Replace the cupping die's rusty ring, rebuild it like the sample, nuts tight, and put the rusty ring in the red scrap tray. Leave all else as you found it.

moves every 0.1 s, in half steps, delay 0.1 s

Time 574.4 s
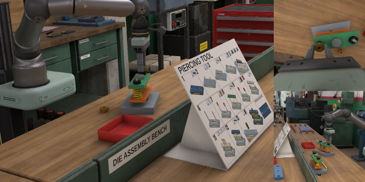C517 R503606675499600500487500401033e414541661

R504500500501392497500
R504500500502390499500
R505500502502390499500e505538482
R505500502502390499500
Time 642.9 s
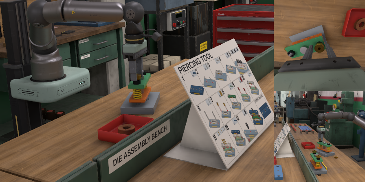C517 R498606645500600500470500405044e412547674

R500500500498390501500
R500500500498392501500
R501500502500390500500
R500502500500390500500
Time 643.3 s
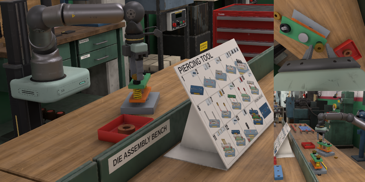C517 R498606645500600500551500414044e412552672

R500500500500392500500
R500500500500392500500e500510496
R502500499500390500500e502502499
R500500500500390500500
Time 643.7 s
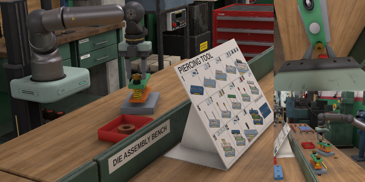C517 R498606645500600500598500481044e411555670

R500500500500394500500e500500500
R500500500500404500500e502492504
R501498502500418500476
R500500500500454500500
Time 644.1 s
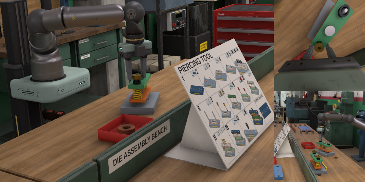C517 R498606645500600500584500554044e412555671

R499502498500494500500
R500500500500536500500
R500502500500568500500
R500502500500590500500
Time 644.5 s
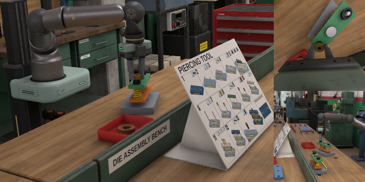C517 R498606645500600500587500549032e412555671

R500502500500604500500
R500502500500608500500
R500502500500610500500
R502502499500610500500
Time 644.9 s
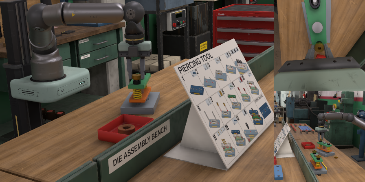C517 R498606645500600500596500473032e412551673

R502502499500608500500
R502502499500608500500
R502502499500610500500
R502502499500610500500
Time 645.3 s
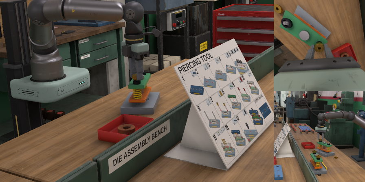C517 R498606645500600500544500410032e413546675

R502502499500610500500
R502502499500610500500
R502502499500610500500
R502502499500608500500
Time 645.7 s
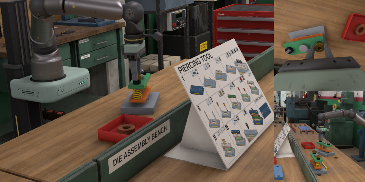C517 R498606645500600500462500407032e414541678

R502502499500608500500
R502502499500610500500
R502502499500610500500
R502502499500608500500
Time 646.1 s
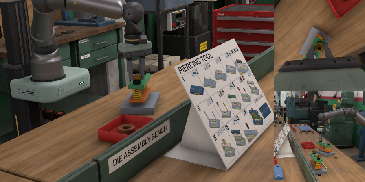C517 R498606645500600500406500466032e416536682

R501500497500608500500e509488511
R501500497500610500500e506496504
R501500497500610500500e502500499
R501500497500610500500e501502497
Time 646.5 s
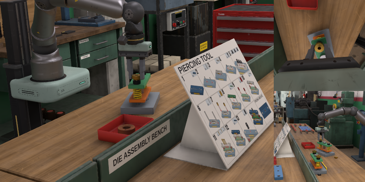C517 R498606645500600500412500547032e418533685

R501500497500608500500e503500501
R502500499500596500500
R500500500500582500500
R500500500500548500500
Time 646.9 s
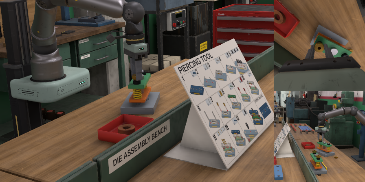C517 R498606645500600500469500595032e419532686

hold
hold
R500500500500498500512
R500500500500490500500
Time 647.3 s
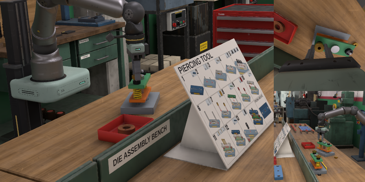C517 R498606645500600500483500598033e419531687

R500500500500462500500
R499502498500432500500
R499502498500410500500
R500500500500396500500
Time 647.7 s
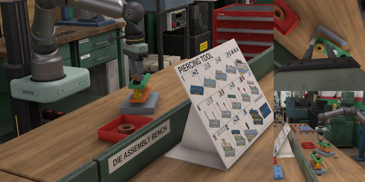C517 R498607645500600500448500585044e418533685

R500500500500392500500
R500500500501392502500
R500500500500390500500
R500500500500390500500
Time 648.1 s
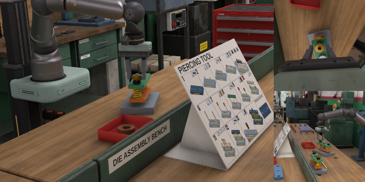C517 R498606645500600500402500520044e416538681

R500500500500392500500
R502502499500392500500
R500500500500390500500
R500500500500390500500
